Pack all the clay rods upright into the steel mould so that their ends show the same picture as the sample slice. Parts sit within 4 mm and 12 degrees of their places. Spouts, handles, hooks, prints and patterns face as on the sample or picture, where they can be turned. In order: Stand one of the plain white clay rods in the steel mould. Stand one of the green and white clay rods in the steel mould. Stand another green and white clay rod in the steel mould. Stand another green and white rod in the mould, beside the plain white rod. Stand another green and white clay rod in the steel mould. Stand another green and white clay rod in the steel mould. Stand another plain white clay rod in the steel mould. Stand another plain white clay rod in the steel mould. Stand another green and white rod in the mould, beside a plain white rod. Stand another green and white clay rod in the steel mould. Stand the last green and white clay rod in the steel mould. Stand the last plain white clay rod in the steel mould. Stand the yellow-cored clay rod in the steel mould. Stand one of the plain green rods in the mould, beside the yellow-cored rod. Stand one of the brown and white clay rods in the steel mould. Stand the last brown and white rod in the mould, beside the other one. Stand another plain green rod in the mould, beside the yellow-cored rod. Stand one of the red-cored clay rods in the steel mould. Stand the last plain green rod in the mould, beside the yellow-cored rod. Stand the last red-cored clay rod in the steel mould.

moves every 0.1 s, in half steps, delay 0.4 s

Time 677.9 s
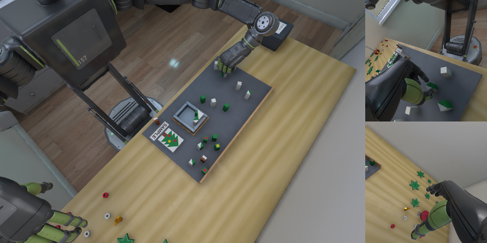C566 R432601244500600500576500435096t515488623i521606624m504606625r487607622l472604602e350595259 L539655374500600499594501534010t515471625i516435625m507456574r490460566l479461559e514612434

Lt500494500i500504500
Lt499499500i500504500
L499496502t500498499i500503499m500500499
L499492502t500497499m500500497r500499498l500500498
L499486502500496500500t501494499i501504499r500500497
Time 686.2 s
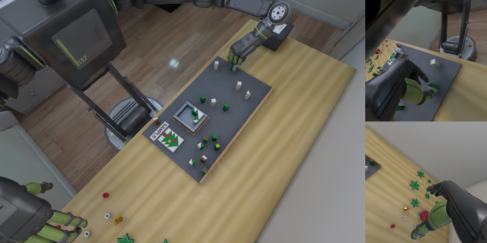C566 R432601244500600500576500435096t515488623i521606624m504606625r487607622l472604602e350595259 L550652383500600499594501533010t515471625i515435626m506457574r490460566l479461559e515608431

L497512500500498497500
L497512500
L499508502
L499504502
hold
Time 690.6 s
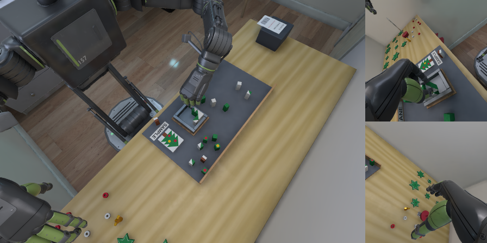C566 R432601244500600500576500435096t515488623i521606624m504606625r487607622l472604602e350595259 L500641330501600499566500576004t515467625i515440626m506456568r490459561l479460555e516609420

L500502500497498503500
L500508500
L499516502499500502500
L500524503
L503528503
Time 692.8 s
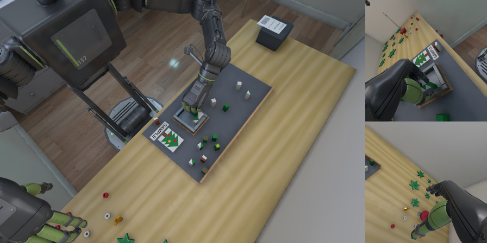C566 R432601244500600500576500435096t515488623i521606624m504606625r487607622l472604602e350595259 L501653329499600497565502576011t514472625i515434626m506457571r490459562l478460556e515615421

L545480518500532500500m500500502
L551492521500536500500r500501501l501501501
L554502523501538498500r500501501
L555504522501536498500
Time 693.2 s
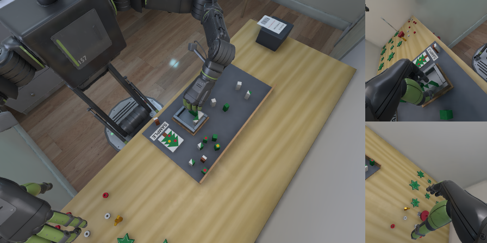C566 R432601244500600500576500435096t515488623i521606624m504606625r487607622l472604602e350595259 L505649331500600498574501568010t515471625i515435626m507457573r490459565l478460558e515613419

L554506520500536497500
L547510519500534497500
L529510515501524498500
L515508510500514500500
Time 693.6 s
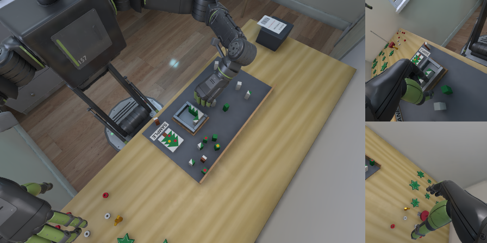C566 R432601244500600500576500435096t515488623i521606624m504606625r487607622l472604602e350595259 L517649335500600499589501546010t515471625i515435626m507457574r490460566l479461559e515611413

L506504505498508499500
hold
hold
hold
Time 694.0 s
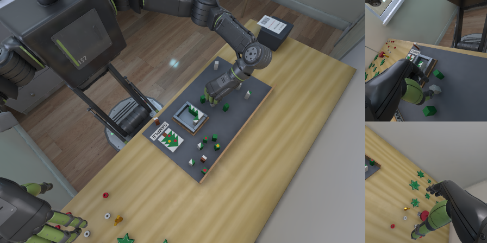C566 R432601244500600500576500435096t515488623i521606624m504606625r487607622l472604602e350595259 L524651338500600498596501527010t515471625i515435626m507457574r490460566l479461559e515610407

L497506500503500500500
L497514500503502500500
L497516500
L499512502
hold
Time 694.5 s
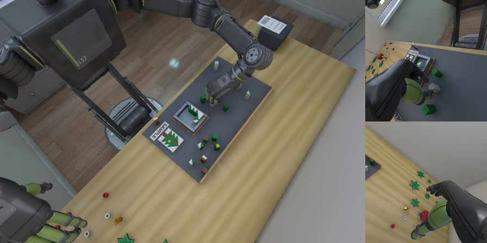C566 R432601244500600500576500435096t515488623i521606624m504606625r487607622l472604602e350595259 L524652338500600499596500527010t515471625i515435626m507457574r490460566l479461559e514611406

hold
hold
L500500503t501494500i501507500
L500504503
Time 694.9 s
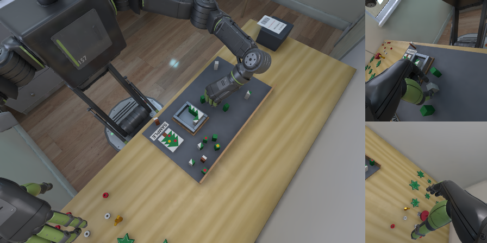C566 R432601244500600500576500435096t515488623i521606624m504606625r487607622l472604602e350595259 L524655337500600499597500526010t515471625i515435626m507457574r490460566l479461559e514612406

Lt500494499i501508499
Lt500497499i500504499
L500496503t500494498i500507498m500500498r500500498l500500499
L500492503i501506498m500500497r500500497l500500498
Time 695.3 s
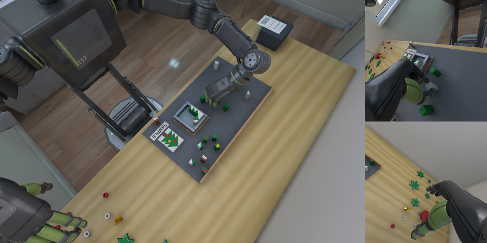C566 R432601244500600500576500435096t515488623i521606624m504606625r487607622l472604602e350595259 L524656337500600499597500526004t515468625i516439626m507457574r490460566l479461559e514612406

L499486502500496500500m500500497r500500497l500500497
L497478503500492500500m500500497r500500497
L493464502500484500500
L487450499500476500500m500500498r500499498l500499499e506480527
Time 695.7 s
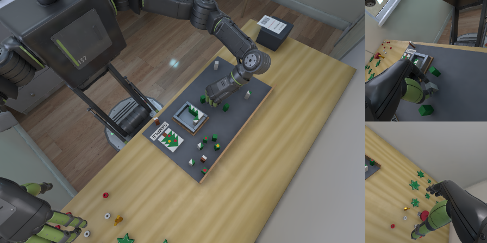C566 R432601244500600500576500435096t515488623i521606624m504606625r487607622l472604602e350595259 L524655337500600499597500526004t515467625i515440626m507457572r490460564l479461558e514612406

L473446498498472499500e508480533
L459450496500472500500e505486534
L447460491499472502500
L441468488499472502500
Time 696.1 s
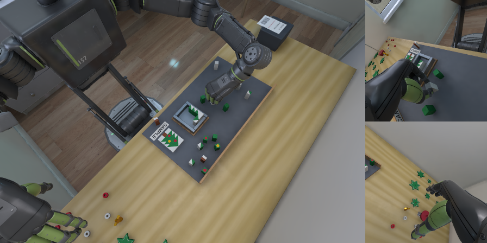C566 R432602244500600500576500435096t515488623i521606624m504606625r487607622l472604602e350595259 L522647337501600500592499540004t515467625i516440626m507457569r490459561l478460556e515609409

L437482490499472502500
L434492490499472502500
L438502491500472500500
L448510492500474500500
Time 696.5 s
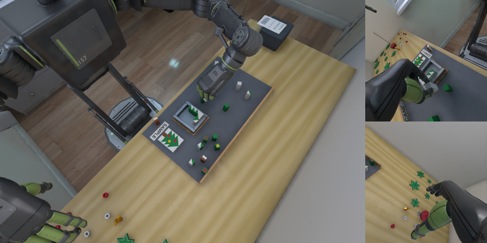C566 R432601244500600500576500435096t515488623i521606624m504606625r487607622l472604602e350595259 L510639335501600499582500558004t515467625i516440626m507457569r490459561l478460556e516607416

L467512495499478502500
L484510500499486502500
L495506503499494502500
hold
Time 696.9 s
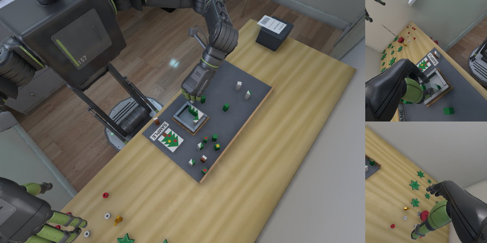C566 R432601244500600500576500435096t515488623i521606624m504606625r487607622l472604602e350595259 L498640333501600500569500573004t515467625i516440626m507457569r490459561l478460556e516608421

hold
hold
L502500501497496500500
L502502501496494502500
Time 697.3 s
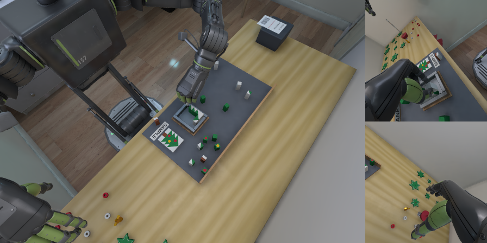C566 R432601244500600500576500435096t515488623i521606624m504606625r487607622l472604602e350595259 L497641332500600499565501576004t515467625i516440626m507457569r490459561l478460556e516609423

L500508503
L499514502e500500503
L500518500t502495499l501500499
L502518501
L503518503
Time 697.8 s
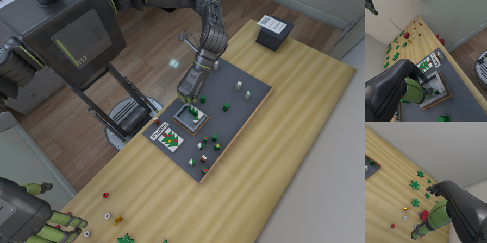C566 R432601244500600500576500435096t515488623i521606624m504606625r487607622l472604602e350595259 L498643332499600497563503578004t515467625i516440626m507457569r490459561l478460556e516610424

L503518503
L500520503
L500522503
L500520503
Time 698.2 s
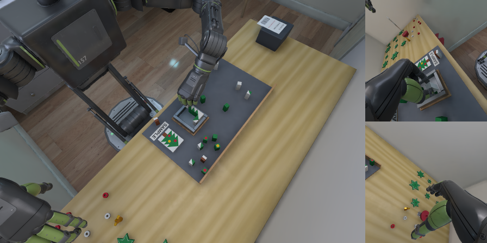C566 R432601244500600500576500435096t515488623i521606624m504606625r487607622l472604602e351596259 L498647332499600497563503577004t516468625i516440626m507457569r490459560l479460555e516611424

L500516503
L499508502
L499502502
hold
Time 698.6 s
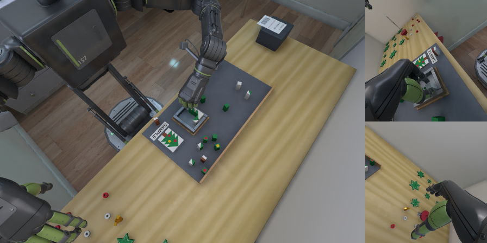C566 R432601244500600500576500435096t515488623i521606624m504606625r487607622l472604602e351596259 L498652332499600497563503578004t516468625i516440626m507457569r490459560l479460555e515613425

Lt499494498
Lt499496499i500504499
L500500503t500499500i500501500
L500502503t501501500i500499500
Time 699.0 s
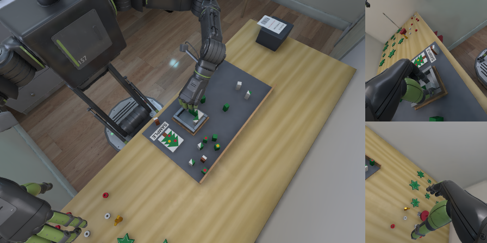C566 R432601244500600500576500435096t515488623i521606624m504606625r487607622l472604602e351596259 L498653332499600497563503578004t516468625i516440626m507457569r490459560l479460555e515614425

Lt501503500i500497500
Lt501505500i500495500
hold
L499494502t500501500m500500502r500500502l500500502
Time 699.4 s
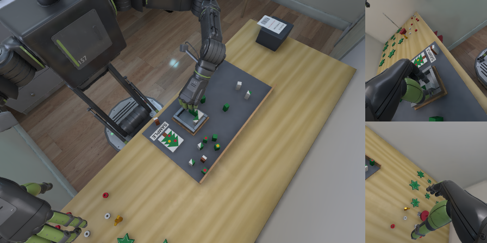C566 R432601244500600500576500435096t515488623i521606624m504606625r487607622l472604602e351596259 L498654332499600497563503577006t515469625i516439626m507457569r490459560l479460555e515614425

L499486502498496499500t499499500r500501503l500501503
L502480504498494499500i499500499m500501503l500501504
L516476512500488500500m500500502r500500502l500500502
L534474519501484498500m500500502r500500502l500500502
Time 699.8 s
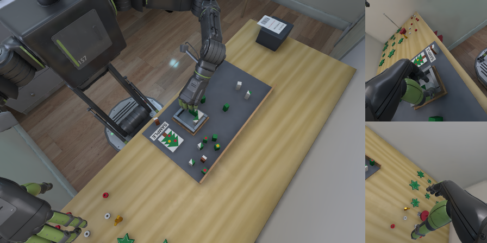C566 R432601244500600500576500435096t515488623i521606624m504606625r487607622l472604602e351596259 L498653332499600497563503578012t516472625i516435626m507457570r490459562l479460556e515614425

L557478529501482498500m499500502
L579488540500482500500m499499502r500500502
L598496548502482501500e496488539
L610500553502482501500
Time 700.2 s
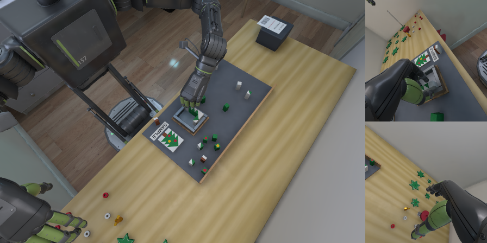C566 R432601244500600500576500435096t515488623i521606624m504606625r487607622l472604602e351596259 L502649334501600497556502583010t515471625i515435625m507457572r490460564l479461559e515612428

L613502556500482500500i500501500
L610506556501482498500
L600508550501482498500
L586508541501482498500
